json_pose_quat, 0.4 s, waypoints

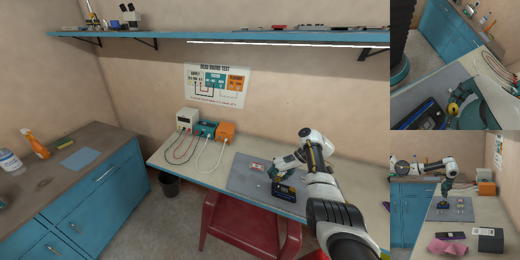R 538 -368 75, 0 0 -100, 3 100 0, 18, tips 16 30 124, 24 63 125, 6 63 125, -10 43 56, -22 41 51. Base. Camera 85 -2 653, 82 4 -57, 4 -100 0
{"arm": {"position": [0.538, -0.368, 0.075], "rotation": [0.002, 0.016, 1.000, 0.001], "gripper": 0.018, "thumb": [0.016, 0.030, 0.124], "index": [0.024, 0.063, 0.125], "middle": [0.006, 0.063, 0.125], "ring": [-0.010, 0.043, 0.056], "little": [-0.022, 0.041, 0.051]}, "base": [0.000, 0.000, 0.000]}

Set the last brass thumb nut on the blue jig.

{"arm": {"position": [0.525, -0.377, 0.067], "rotation": [0.001, -0.024, 1.000, 0.001], "gripper": 0.003, "thumb": [0.016, 0.038, 0.122], "index": [0.023, 0.059, 0.124], "middle": [0.006, 0.058, 0.123], "ring": [-0.010, 0.042, 0.056], "little": [-0.021, 0.041, 0.051]}}
